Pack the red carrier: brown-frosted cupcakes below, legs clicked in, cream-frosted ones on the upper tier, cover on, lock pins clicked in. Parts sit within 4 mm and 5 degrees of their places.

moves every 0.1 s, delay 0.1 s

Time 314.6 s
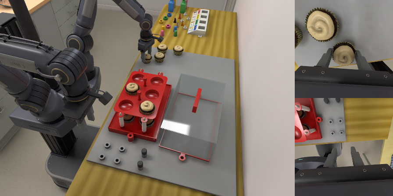C546 R456634350500600500474500403036e381572372 L501689514500600500449500414057e444576518

L499498500
L499493500
L499484500
L499470498
L499458495500500500503
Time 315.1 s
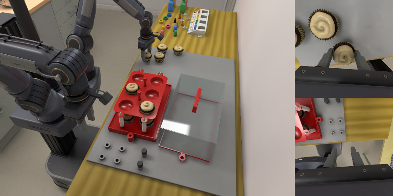C546 R456634350500600500474500403036e381572372 L501684514500600500449500414057e442575518

L497450490500502500500
L496449483500504500500
L496452473500506500497
L495459465500507501500
L493468456500508501500
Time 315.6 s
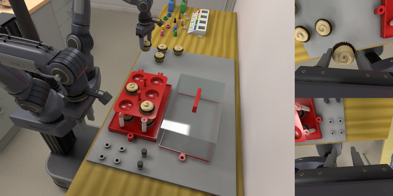C546 R456634350500600500474500403036e381572372 L499659504501600500444500417060e429572521

L492477450500508500508
L492486446500509500500
L492494446500509500500
L492498445499509500500
L491500444499509500500e514499477
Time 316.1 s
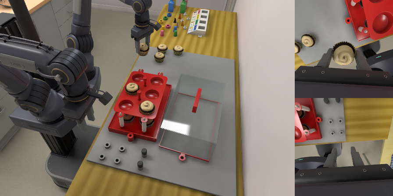C546 R456634350500600500474500403036e381572372 L496651477500600501431501427058e431572518

L491503445500509500500
L492506446500508500500
L493510453499507500500
L494513462499505500500
L496513476
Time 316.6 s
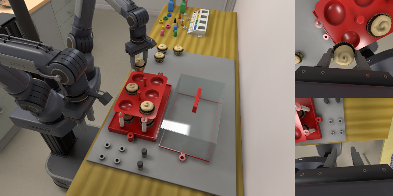C546 R456634350500600500474500403036e381572372 L492654450500600500422500438058e439572504

L498511489500501500500
L498506498
L499502501
hold
hold
